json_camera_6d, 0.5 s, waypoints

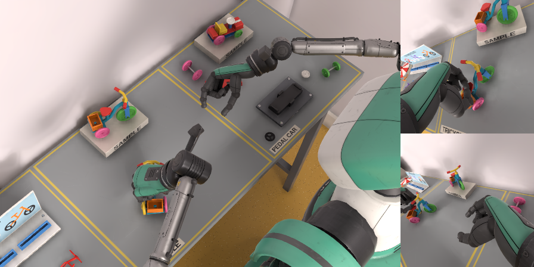R 37 -68 1433, -34 93 15, -91 -36 21, 25, tips 15 19 125, 15 74 125, 7 44 74, -10 40 66, -21 39 60. L -109 135 1327, 3 52 86, 97 20 -15, 0, tips 18 -38 104, 20 -49 104, 7 -44 71, -10 -40 63, -21 -39 57. Base. Camera 1277, 6 -51 -86
{"right": {"position": [0.037, -0.068, 1.433], "rotation": [-0.246, 0.068, -0.967, -0.909, -0.363, 0.206], "gripper": 0.025, "thumb": [0.015, 0.019, 0.125], "index": [0.015, 0.074, 0.125], "middle": [0.007, 0.044, 0.074], "ring": [-0.010, 0.040, 0.066], "little": [-0.021, 0.039, 0.060]}, "left": {"position": [-0.109, 0.135, 1.327], "rotation": [0.253, -0.832, 0.494, 0.967, 0.204, -0.153], "gripper": 0.000, "thumb": [0.018, -0.038, 0.104], "index": [0.020, -0.049, 0.104], "middle": [0.007, -0.044, 0.071], "ring": [-0.010, -0.040, 0.063], "little": [-0.021, -0.039, 0.057]}, "base": [0.000, 0.000, 0.000]}

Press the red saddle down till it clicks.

{"right": {"position": [0.035, -0.068, 1.434], "rotation": [-0.248, 0.067, -0.967, -0.909, -0.362, 0.208], "gripper": 0.025, "thumb": [0.015, 0.019, 0.125], "index": [0.015, 0.075, 0.125], "middle": [0.007, 0.044, 0.074], "ring": [-0.010, 0.041, 0.065], "little": [-0.021, 0.039, 0.060]}, "left": {"position": [-0.107, 0.140, 1.330], "rotation": [0.256, -0.823, 0.508, 0.966, 0.195, -0.171], "gripper": 0.001, "thumb": [0.022, -0.064, 0.089], "index": [0.024, -0.030, 0.091], "middle": [0.007, -0.044, 0.065], "ring": [-0.010, -0.041, 0.058], "little": [-0.021, -0.041, 0.053]}, "base": [0.000, 0.000, 0.000]}
